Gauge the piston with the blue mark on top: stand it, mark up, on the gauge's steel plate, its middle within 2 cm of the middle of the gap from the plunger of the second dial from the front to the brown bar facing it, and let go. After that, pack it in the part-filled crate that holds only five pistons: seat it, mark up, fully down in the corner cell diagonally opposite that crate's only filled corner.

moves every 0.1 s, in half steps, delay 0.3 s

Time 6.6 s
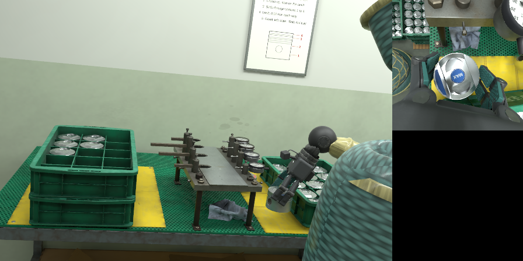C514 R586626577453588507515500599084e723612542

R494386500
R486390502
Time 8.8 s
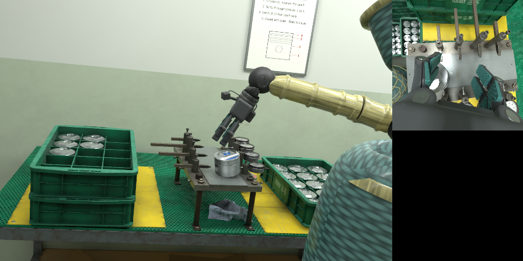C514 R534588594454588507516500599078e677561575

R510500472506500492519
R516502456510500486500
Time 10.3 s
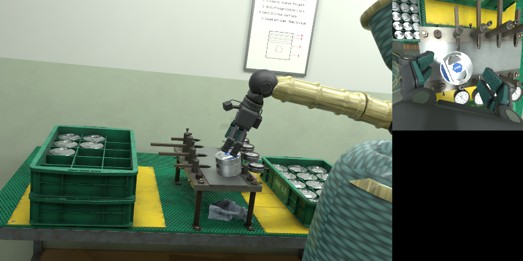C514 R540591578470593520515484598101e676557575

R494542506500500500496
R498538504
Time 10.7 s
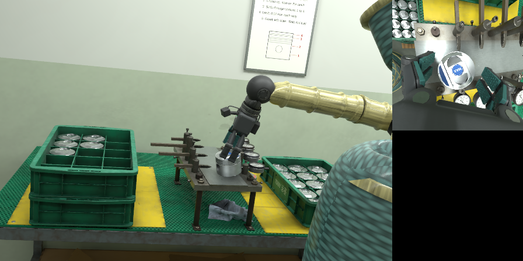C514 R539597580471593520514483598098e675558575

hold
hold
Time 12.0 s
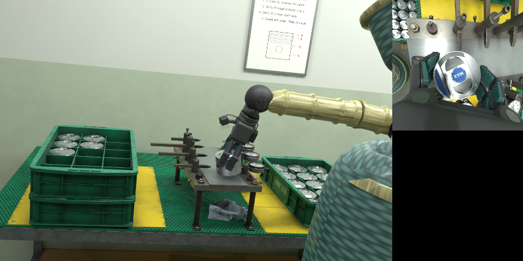C514 R539603581467593518515486598083e677561575

R488490536488500518500
R486502542492500512500
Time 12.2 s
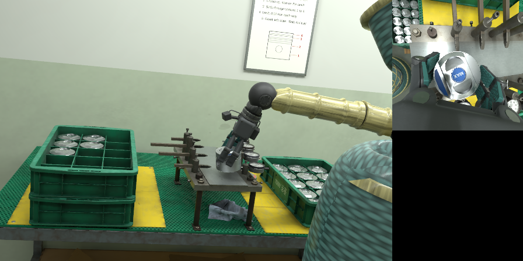C514 R539599583461591514516492598083e680563574

R486508540
R490508528500500502500
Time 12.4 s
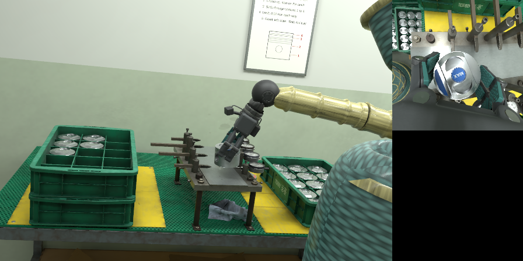C514 R538598585456589510516496599083e681564574

R494504516
R498500508
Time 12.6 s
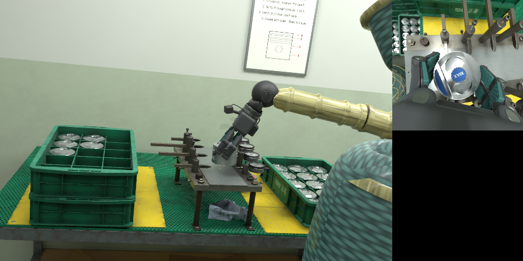C514 R536599591453588508516500599083e681565574

R498498504
hold
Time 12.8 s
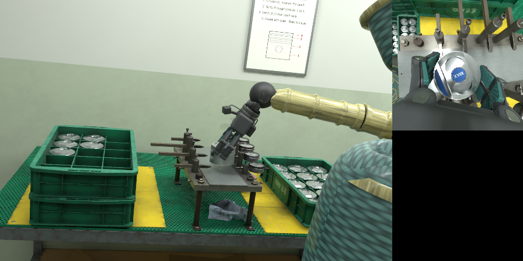C514 R535600594452588508516500599083e680565574

R500498498
hold
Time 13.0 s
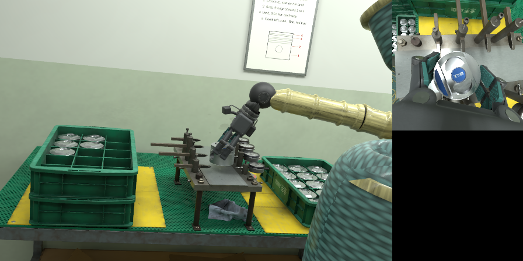C514 R535600594452587508516500599083e680565574

hold
hold
R498504508
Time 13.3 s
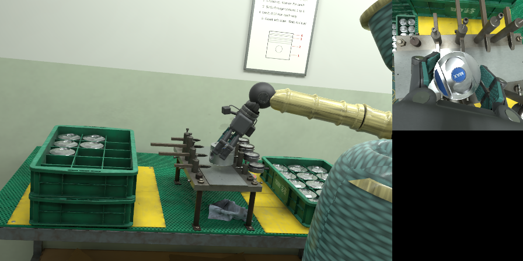C514 R535600594452588508516500599083e680565574

R496512516
R496518520
R496516520
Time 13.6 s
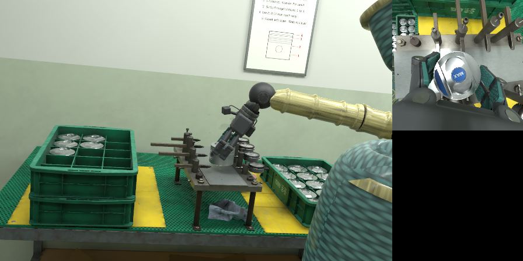C514 R535600594452588508516500599083e680565574

R498512514
R498510506
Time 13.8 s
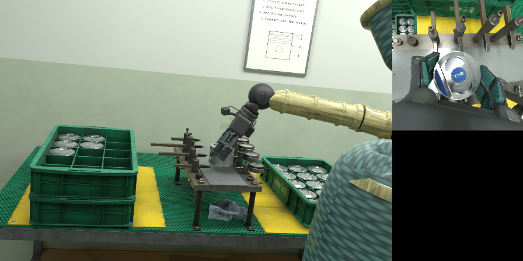C514 R534602596452588508516500599083e680565575

hold
hold
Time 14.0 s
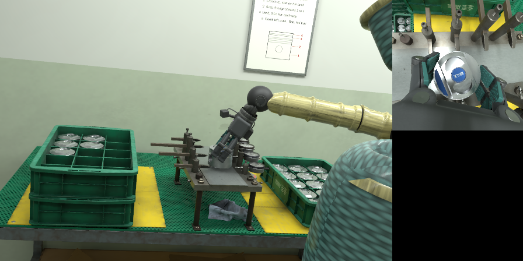C514 R534604599452588508516500599083e679565575

hold
R500498500500500500500
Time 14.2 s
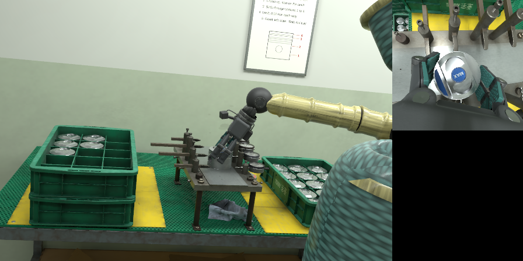C514 R534606599453588508516500599083e679566575

hold
hold
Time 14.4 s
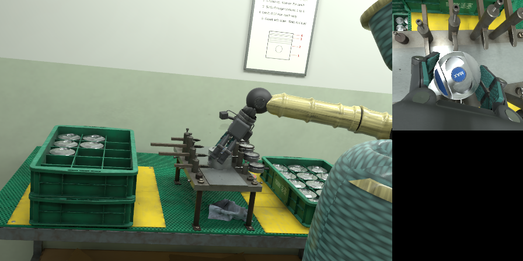C514 R534606599453588508517500599083e679566575

hold
R500498498500500500500
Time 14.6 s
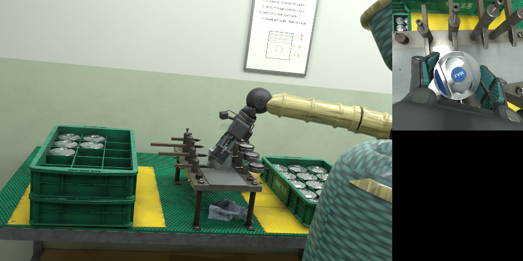C514 R534606599453588508517500599083e679566575

hold
hold
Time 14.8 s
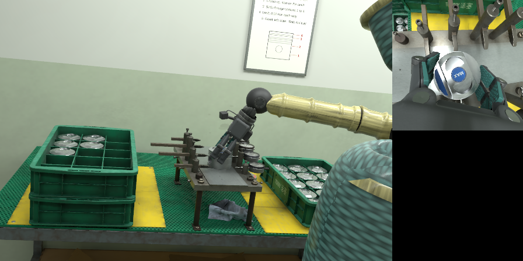C514 R534606599453588508517500599083e679566575

hold
R500500498500500500516
hold
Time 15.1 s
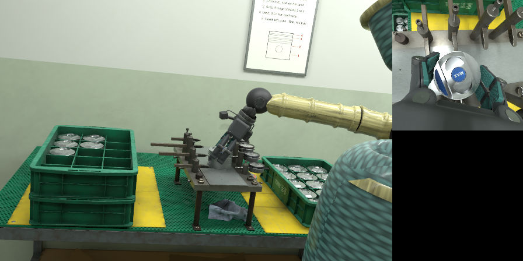C514 R534606599453588508517500599083e679566575

hold
hold
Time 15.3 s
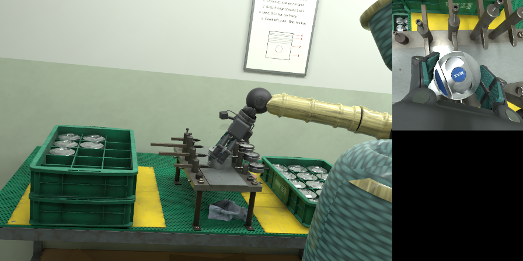C514 R534606599453588508517500599089e679566575

R498496500
R498484500500498500500
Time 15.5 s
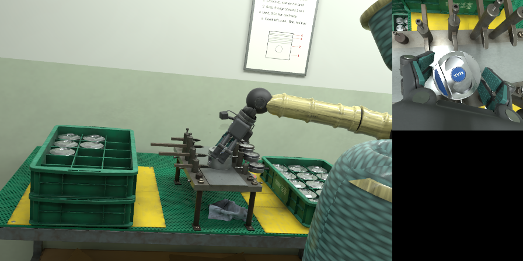C514 R534606599453588508517500599100e679566575

R498472500500498498500
R494466500498500486500
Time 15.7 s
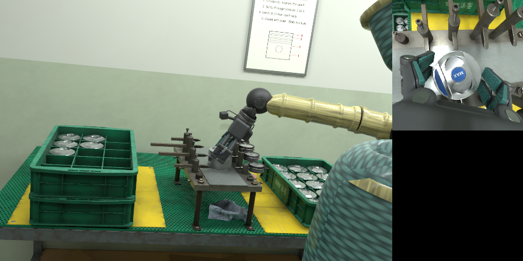C514 R534606599453588508517500599100e679566575

R490468502496500476500
R488474500496500470500
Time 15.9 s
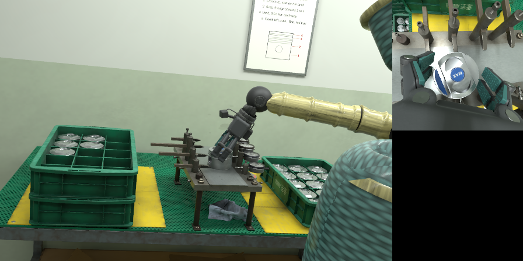C514 R534604599453588508516500599100e679565575

R490480498496500468500
R490482500496500466500
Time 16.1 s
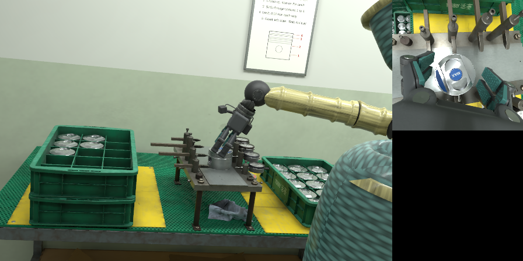C514 R533600600458591507516500599100e676562576

R488484502494500466500
R488486500494500470500
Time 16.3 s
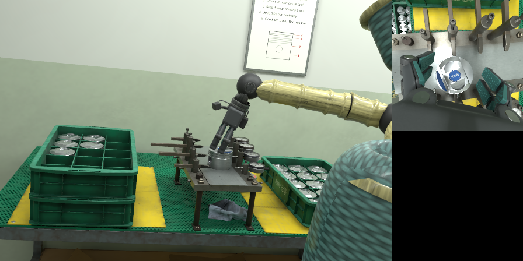C514 R532598600469595505516500599100e670557577

R492486498496500474500
R496488500498500480500
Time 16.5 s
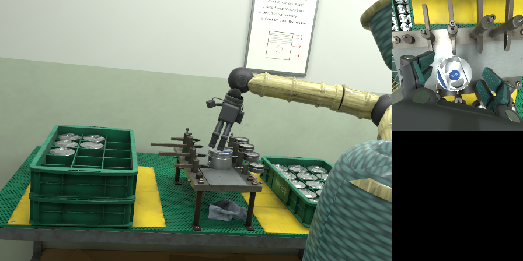C514 R531596600484599502516500599100e658548578

R496494500500500488500
R496498498500500494500
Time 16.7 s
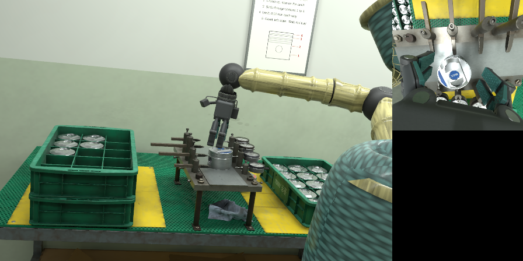C514 R530595600491600501516501599100e654546578

R498498500500500496500
hold
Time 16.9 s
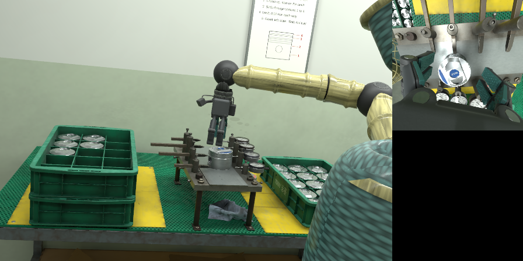C514 R530594600498600500516500599100e649543578

hold
hold
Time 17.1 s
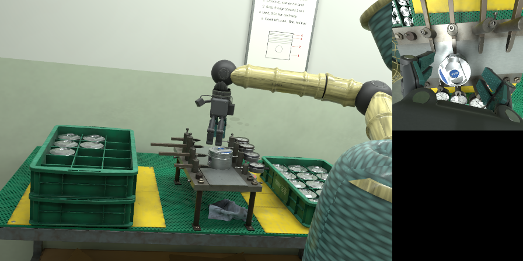C514 R529593600500600500516500599100e647542578

hold
R500500498
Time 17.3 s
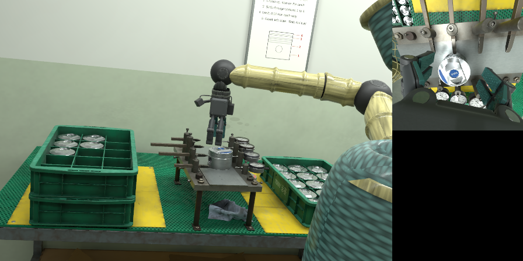C514 R529593600500600500516500599100e647542578

R502510496
R502520496500500500497
R502524496
R502524496
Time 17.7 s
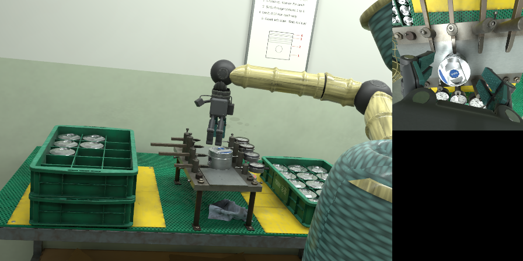C514 R529594600500600500516500599100e647542578

R500520498
R500516498
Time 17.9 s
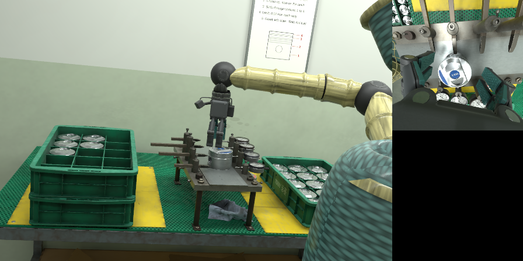C514 R530596600500600500516500599097e647542579

R500508498
R500502498
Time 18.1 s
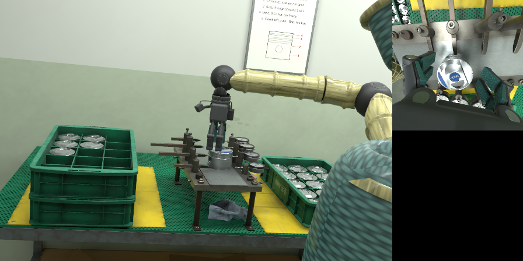C514 R530599600500600500516500599097e648544579

hold
R498498498500500500477
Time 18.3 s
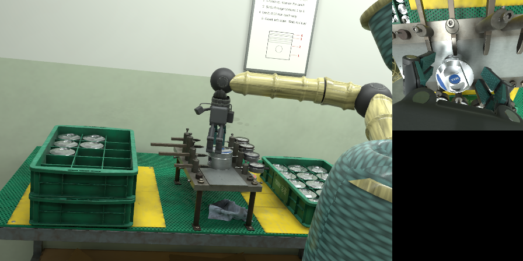C514 R530601600500600500516500599097e648544579

hold
hold
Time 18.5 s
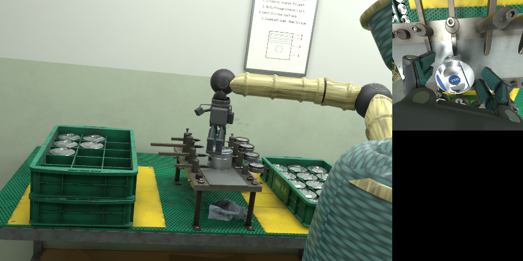C514 R530601600500600500516500599097e648544579

hold
hold
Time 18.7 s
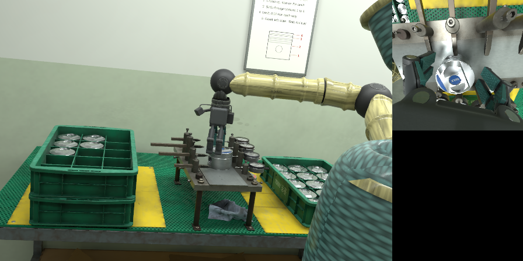C514 R530601600500600500516500599094e648544579

hold
R502484492
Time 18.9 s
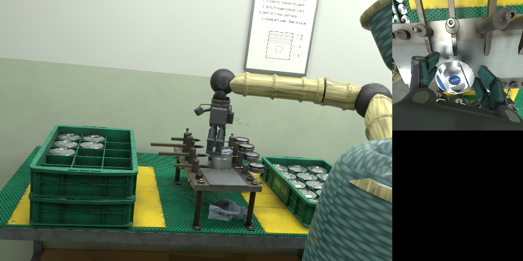C514 R530601600500600500516500599083e648544579

R502466486
R502446480500502500500
R502432480
R502414486500506500500e498476492
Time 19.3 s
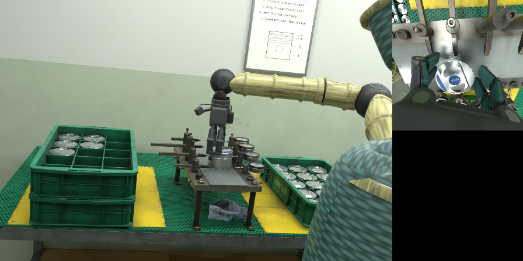C514 R530600599500600500516500599083e648544579

R496402488500510498500e488470490
R474410480500512498500
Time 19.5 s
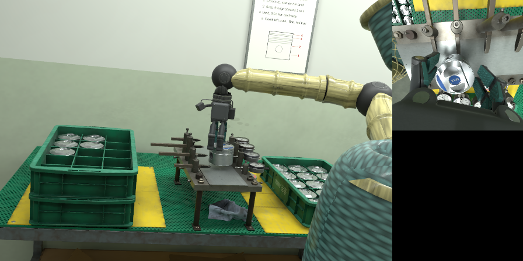C514 R530595597500600500516500599083e649542578

R446430465500512498500
R422460455502512500500
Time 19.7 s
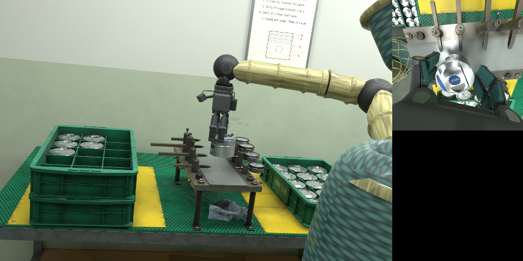C514 R531586596499600500518500598083e649540577

R410488453502512500500
R406502453500510500500
